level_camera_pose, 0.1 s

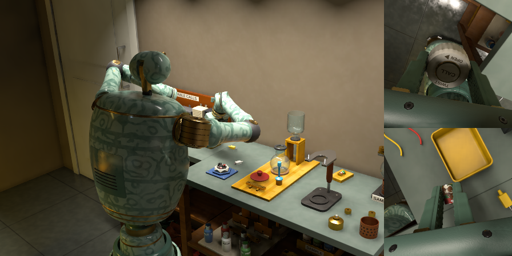R 54 816 2022, -26 87 42, 86 1 52, 14. L -146 803 1943, -1 100 0, 86 1 -51, 52. Base. Camera 929, -2 37 93, 100 5 0
R514704755474587542586501552014 L464701736499600500586501449052 B500500500

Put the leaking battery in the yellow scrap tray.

R512710767476587544588501547000 L464701736499600500586501449042
